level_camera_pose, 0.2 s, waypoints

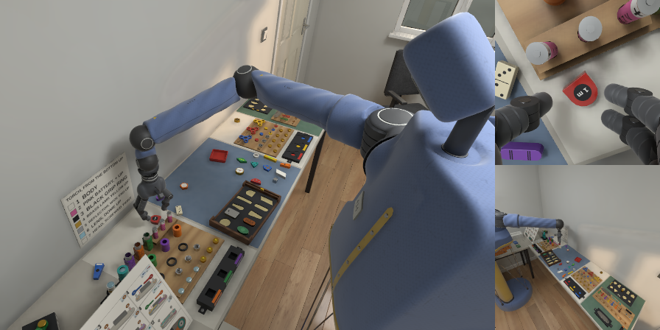R -305 1021 914, 0 100 0, -79 0 -61, 54, tips 0 -38 177, 15 38 178, -15 38 178. Base. Camera 1901, 5 63 77, 100 -7 0
R424755479500600500421500439054t500500500i500500500m500500500 B500500500

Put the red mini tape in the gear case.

R424756479500600500421500439054t500499500
